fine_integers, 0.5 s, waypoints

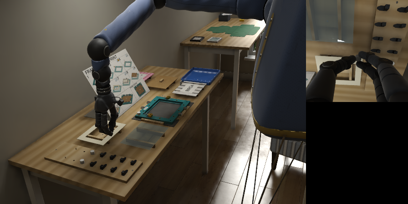R 759 -44 93, 0 0 -100, 20 98 0, 2, tips 0 -14 176, 15 13 179, -15 8 177. Base. Camera 228 1042 773, 26 -87 -43, -96 -26 -6
75926,-4438,9336,3170,31220,65,217,0,-1407,17629,1517,1295,17865,-1517,825,17729,0,0,0

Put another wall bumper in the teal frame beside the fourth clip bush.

62753,-19910,9353,3182,31329,17,0,0,-514,17277,1517,203,17464,-1517,590,17655,-6,0,0
